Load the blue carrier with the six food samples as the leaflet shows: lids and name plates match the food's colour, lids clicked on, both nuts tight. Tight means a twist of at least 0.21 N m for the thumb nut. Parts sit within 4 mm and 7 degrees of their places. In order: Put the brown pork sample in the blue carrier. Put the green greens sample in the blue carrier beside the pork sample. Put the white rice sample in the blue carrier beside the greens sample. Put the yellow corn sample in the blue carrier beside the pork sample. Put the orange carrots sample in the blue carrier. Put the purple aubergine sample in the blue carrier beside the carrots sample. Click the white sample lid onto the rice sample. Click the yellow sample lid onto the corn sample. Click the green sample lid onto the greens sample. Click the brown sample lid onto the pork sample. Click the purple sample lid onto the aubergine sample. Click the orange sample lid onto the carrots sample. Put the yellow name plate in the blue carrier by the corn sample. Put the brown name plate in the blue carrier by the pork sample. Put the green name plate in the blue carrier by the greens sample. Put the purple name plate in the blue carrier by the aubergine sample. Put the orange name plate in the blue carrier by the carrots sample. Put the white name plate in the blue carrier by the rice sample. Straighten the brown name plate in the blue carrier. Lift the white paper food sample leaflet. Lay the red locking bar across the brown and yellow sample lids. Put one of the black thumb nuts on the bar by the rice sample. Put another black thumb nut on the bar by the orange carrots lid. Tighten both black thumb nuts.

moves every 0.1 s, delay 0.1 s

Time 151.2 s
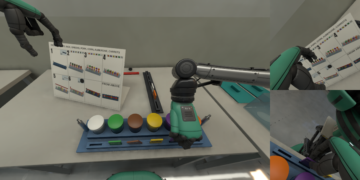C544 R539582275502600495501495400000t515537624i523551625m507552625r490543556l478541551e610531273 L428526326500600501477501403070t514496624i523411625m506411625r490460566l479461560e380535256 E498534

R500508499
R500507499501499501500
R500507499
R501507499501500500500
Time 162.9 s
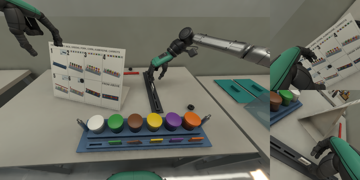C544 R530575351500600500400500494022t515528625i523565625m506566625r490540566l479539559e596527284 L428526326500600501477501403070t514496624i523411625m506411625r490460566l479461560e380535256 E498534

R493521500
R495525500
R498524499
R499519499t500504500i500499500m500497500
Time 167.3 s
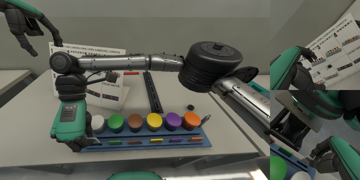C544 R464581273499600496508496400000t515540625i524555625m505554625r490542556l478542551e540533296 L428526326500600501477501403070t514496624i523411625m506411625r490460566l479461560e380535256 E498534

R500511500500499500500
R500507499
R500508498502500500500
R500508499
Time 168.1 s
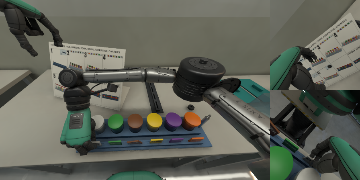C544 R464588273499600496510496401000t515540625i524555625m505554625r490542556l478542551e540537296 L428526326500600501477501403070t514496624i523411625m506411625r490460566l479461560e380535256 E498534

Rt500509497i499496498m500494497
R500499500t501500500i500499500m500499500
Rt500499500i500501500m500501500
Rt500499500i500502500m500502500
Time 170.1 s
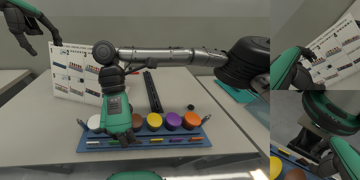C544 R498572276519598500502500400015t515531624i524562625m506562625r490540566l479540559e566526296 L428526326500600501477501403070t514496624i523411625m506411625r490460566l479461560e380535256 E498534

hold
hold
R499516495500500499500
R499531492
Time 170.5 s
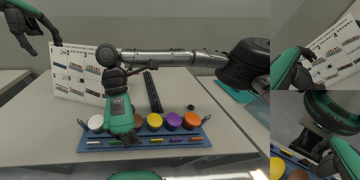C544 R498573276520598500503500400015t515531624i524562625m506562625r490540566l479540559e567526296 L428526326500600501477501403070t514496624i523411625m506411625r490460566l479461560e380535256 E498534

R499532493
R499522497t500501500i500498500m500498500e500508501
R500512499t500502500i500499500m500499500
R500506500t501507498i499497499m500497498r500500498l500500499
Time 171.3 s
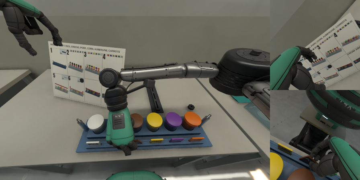C544 R498586274520598500503500400006t515536624i524557625m506557625r490540566l479539560e566532297 L428525325500600501477501403070t514496624i523411625m506411625r490460566l479461560e380534256 E498534

Rt500505500i500496500m500495500
Ri500496500m500495500
Rt500503499i500499499m500499499
Rt501510496i499497498m500497497r500500498l500501498
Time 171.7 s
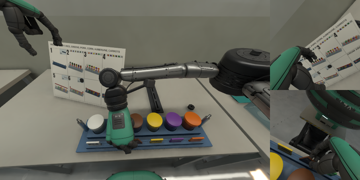C544 R498586274520598500503500400002t515537625i524554626m506554626r490540566l479539560e566532297 L428525325500600501477501403070t514496624i523411625m506411625r490460566l479461560e380535256 E498534

Rt502516493i498494497m499494496r500500497l501500497
Rt502516493i498492497m499492496r500500497l501500497
Rt501515494r500500497l501501497
Rr500500497l501500497
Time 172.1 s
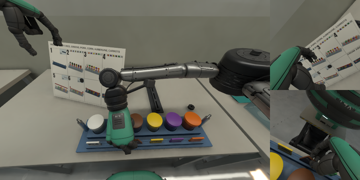C544 R498586274520598500503500400000t515539624i523554625m506554625r490540563l479539557e566532297 L428525325500600501477501403070t514496624i523411625m506411625r490460566l479461560e380534256 E498534

R501500500500500501500r500500497l500500498
R503498500500501505500r500500497l500500498
R505496500499501510500
R506495500499500513500r500501497l500501498
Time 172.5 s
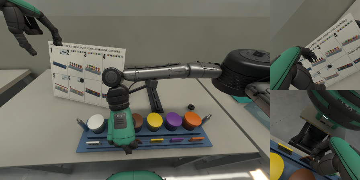C544 R499585274516599500502500400000t515539624i524554625m506554625r490540560l479540554e568532296 L428525325500600501477501403070t514496624i523411625m506411625r490460566l479461560e380534256 E498534

R506496500500500513500
R502497500500500508500
R498499500r499501499l500501499
R496500500
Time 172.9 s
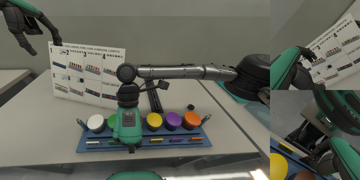C544 R499584274501600500502500400000t515539624i524554625m506554625r490541557l479540552e577534294 L428525325500600501477501403070t514496624i523411625m506411625r490460566l479461560e380535256 E498534

R498501500500500501500
R502503500500500504500r500501499l500501499
R505504500500500507500e515503495
R506505500500500509500e519504493
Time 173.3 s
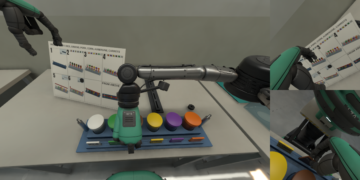C544 R499585274498600499502500400000t515539624i524554625m506554625r490542556l478542551e578535294 L428525325500600501477501403070t514496624i523411625m506411625r490460566l479461560e380535256 E498534

R506505500500500510500e519506492
R505505500499500508500
R504505500499500505500
R502503500500500503500
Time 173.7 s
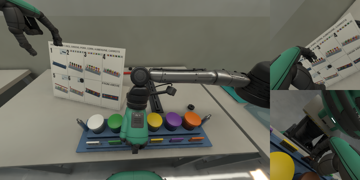C544 R501587274485599499502499400000t515539624i524554625m506554625r490542556l478542551e586538291 L428525325500600501477501403070t514496624i523411625m506411625r490460566l479461560e380535256 E498534

hold
hold
Rt501511496i499494498m500494497r500501500 L495497488
R500500501t500504499i500498499m500498499 L489496475
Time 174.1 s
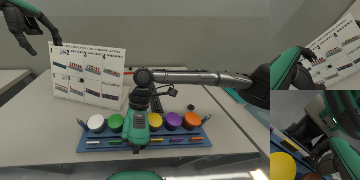C544 R501587274483599499502499400000t515539624i524554625m506554625r490542556l478542551e587538290 L428525324500600501477501403070t514496624i523411625m506411625r490460566l479461560e380534255 E498534

Rt500499500i500501500m500501500r500499500 L483499462
Rt500499500i500502500m500502500r500499500 L480506456
R500500499t500499500i500502500m500502500 L479512453
Rt500498500i500502500m500502500 L480517454
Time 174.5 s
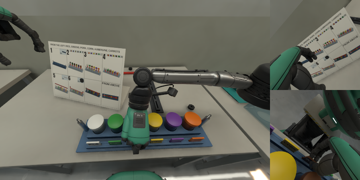C544 R501587274484599499502499400004t515537624i524556625m506556625r490542556l478542551e587538290 L420527307500600501477501403070t514496624i523411625m506411625r490460566l479461560e372532232 E498534

Rt500497500i500503500m500503500 L482524457e504469402
R500497500t500498500i500503500m500504500r500500502l500499501 L484530462499501499500
R501485500r500500503l500498503 L488533473
R500472501500502500500t500498500i500503500m500503500r500499504l501499503 L492532484
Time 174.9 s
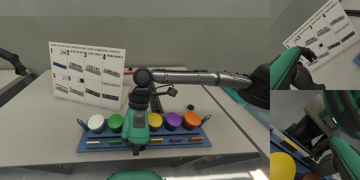C544 R501587274484599499502499400010t515534624i524559625m506559625r490542557l478541551e587538291 L413537293500600501477501403070t514496624i523411625m506411625r490460566l479461560e374524203 E498534

R500464501501512499500t500492500i500508500m500508500r500499504l501499503e508481496 L496520493
R500464501503523498500t500486500i500513500m500513500r500499504l500500503e516477491 L499508498
R500465502505530498500t500483501i500517501m500516501r500499504l500500503e521476487
R499466504505534498500t500484500i500515500m500515500r500500504l500500503e518476486
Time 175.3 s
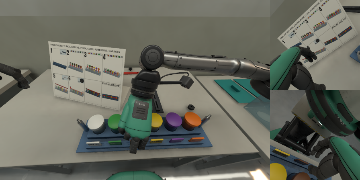C544 R501572274486599506480503402031t515524624i524570625m506570625r490540562l478540556e590531288 L412545290500600501476501403070t514496624i523411625m506411625r490460566l479461560e378523191 E498534

R499468507504535497500i500509500m500509500r500500502e516476486 L500499500
R498469511503535496500i500504500r500500502e511474487
R498470514503535495500l500500501
R498471516503535495500
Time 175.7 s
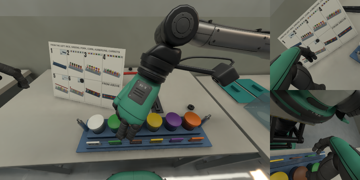C544 R501559279497599516436511424055t515511624i524582625m506582625r490540566l478540558e597521283 L412544290500600501476501403070t514496624i523411625m506411625r490460566l479461560e378523192 E498534

R499472518502535495500l501499501
R499473520501535495500l501499501e500474490
R498475522501535495500e495472491
R498476523500535494500e491473493
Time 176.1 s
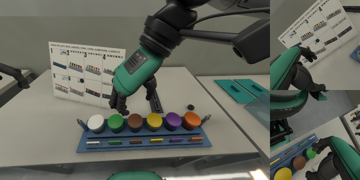C544 R501546288515598515406519470056t515511624i524582625m506582625r490540566l479539559e597507278 L412544290500600501476501403070t514496624i523411625m506411625r490460566l479461560e378523192 E498534

R498477525500535494500e489476495
R499478527499536495500e487477495
R499480528499535495500e484477496
R499481529498535495500e482478497
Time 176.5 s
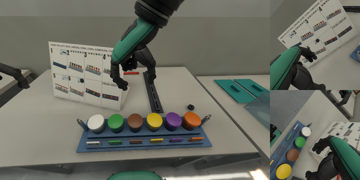C544 R501537298528596501406527519056t515511624i524582625m506582625r490540566l479539559e592498276 L412544290500600501476501403070t514496624i523411625m506411625r490460566l479461560e378523192 E498534

R499482529497535495500e480480498
R500483530496535495500e478483499
R500484532496535496500e477485500
R500485532496535497500e476487501
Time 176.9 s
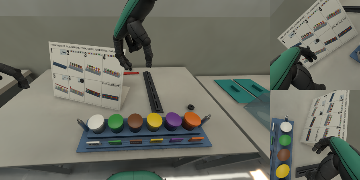C544 R501530310530594481429535561056t515511624i524582625m506582625r490540566l479539559e583490276 L412544290500600501476501403070t514496624i523411625m506411625r490460566l479461560e378522192 E498534

R501486532496535497500e476489502
R502488532495535498500e475492503
R502488533495535499500e474494504
R502490534495535499500e472497506
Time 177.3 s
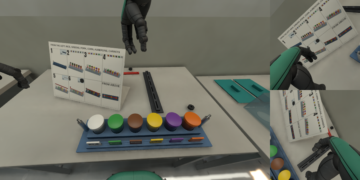C544 R502524323517591461468542585056t515511624i524582625m506582625r490540566l479539559e572487277 L412544290500600501476501403070t514496624i523411625m506411625r490460566l479461560e378522192 E498534

R502491534495535500500e473500507
R503494532495534501500e474503508
R503499528496531501500e478505507
R502503523497525501500e483506507
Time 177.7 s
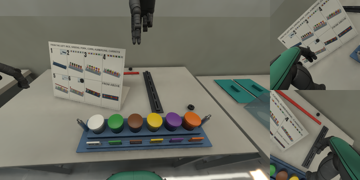C544 R502521336494587452510548587056t515511624i524582625m506582625r490540566l479539559e561488280 L412544290500600501476501403070t514496624i523411625m506411625r490460566l479461560e378522192 E498534

R501503513499515501500
R501501504
hold
hold
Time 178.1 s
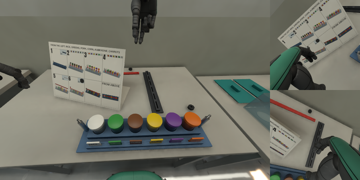C544 R502522340487587452521550584056t515511624i524582625m506582625r490540566l479539559e559489281 L412544290500600501476501403070t514496624i523411625m506411625r490460566l479461560e378523192 E498534

hold
hold
B501503500
B504511500
B509522500
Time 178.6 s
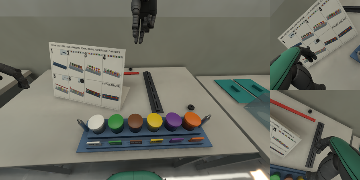C544 R502522340487587452521549584056t515511624i524582625m506582625r490540566l479539559e558489282 L412544290500600501476501403070t514496624i523411625m506411625r490460566l479461560e377523192 E498534

B513534500
R494501503499500499500 B517544500
B521552500
R497500500 B523558500
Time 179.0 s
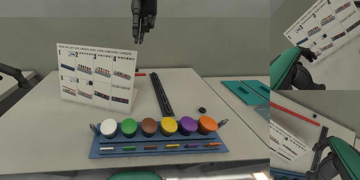C544 R502522340487587452521550584056t515511624i524582625m506582625r490540566l479539559e562489280 L412544290500600501476501403070t514496624i523411625m506411625r490460566l479461560e381523191 E498534

B524562500
B525562500
B524560500
B522557500
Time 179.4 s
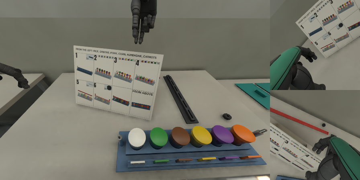C544 R502522340488587452521550584056t515511624i524582625m506582625r490540566l479539559e560489281 L412545290500600501476501403070t514496624i523411625m506411625r490460566l479461560e379523191 E498534

B520550500
B517541500
B512531500
B507519500
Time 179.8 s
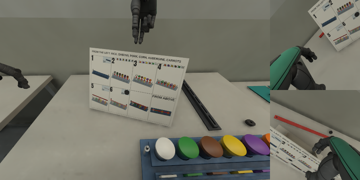C544 R502522340488587452521550584056t515511624i524582625m506582625r490540566l479539559e562489281 L412545290501600501476501403070t514496624i523411625m506411625r490460566l479461560e381522191 E498534

hold
hold
hold
hold
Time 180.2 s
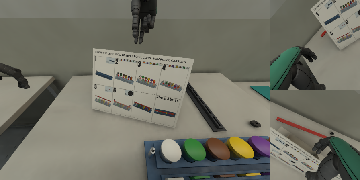C544 R502522340487587452521550584056t515511624i524582625m506582625r490540566l479539559e559489282 L412544290500600501476501403070t514496624i523411625m506411625r490460566l479461560e378523192 E498534

hold
hold
hold
hold
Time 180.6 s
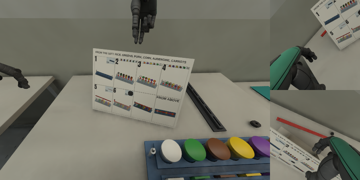C544 R502522340488587452521550584056t515511624i524582625m506582625r490540566l479539559e559489281 L412544290500600501476501403070t514496624i523411625m506411625r490460566l479461560e378523191 E498534

hold
hold
R500512499
R502524499
